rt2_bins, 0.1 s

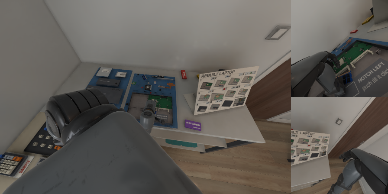R 581 -242 430, 0 0 -100, 100 0 0, 96, tips 17 -13 122, 29 106 123, 6 107 125, -18 107 121. L 369 276 28, 22 19 -96, -75 -59 -29, 15, tips 17 -24 106, 26 -68 108, 6 -44 75, -13 -41 66. Base. Head 48 55. Camera 98 53 661, 39 43 -82, 74 -68 0

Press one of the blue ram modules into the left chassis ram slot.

0 128 128 128 128 128 128 0 128 128 128 128 128 128 128 128 128 128 128 128 126 127 128 128 128 134 205 128 129 128 128 128 128 128 128 128 128 128 128 128 128 128 128 128
